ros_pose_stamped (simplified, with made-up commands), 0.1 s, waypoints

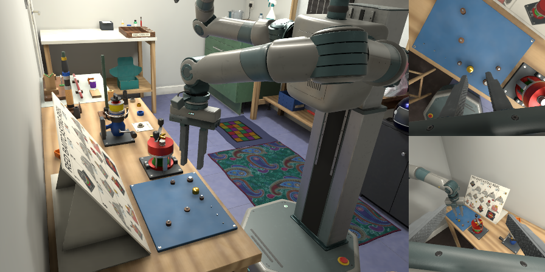R 458 -266 497, 62 66 -42, 65 -73 -20, 128. L 625 140 92, 5 5 -100, 67 -74 0, 38. Base. Camera 952 870 575, -40 -80 -45, -91 42 5
right_pose: {position: {x: 0.4580, y: -0.2664, z: 0.4973}, orientation: {x: -0.805, y: -0.247, z: -0.468, w: 0.269}}
right_gripper: {position: 0.1280}
left_pose: {position: {x: 0.6247, y: 0.1395, z: 0.0921}, orientation: {x: -0.933, y: -0.359, z: -0.032, w: 0.015}}
left_gripper: {position: 0.0383}
base: {forward: 0.0000, left: 0.0000, turn_left: 0.000}

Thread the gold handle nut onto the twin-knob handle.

right_pose: {position: {x: 0.4579, y: -0.2669, z: 0.4973}, orientation: {x: -0.805, y: -0.247, z: -0.468, w: 0.268}}
left_pose: {position: {x: 0.6189, y: 0.1613, z: 0.0369}, orientation: {x: -0.906, y: -0.422, z: 0.002, w: 0.002}}
base: {forward: -0.0001, left: -0.0002, turn_left: 0.000}
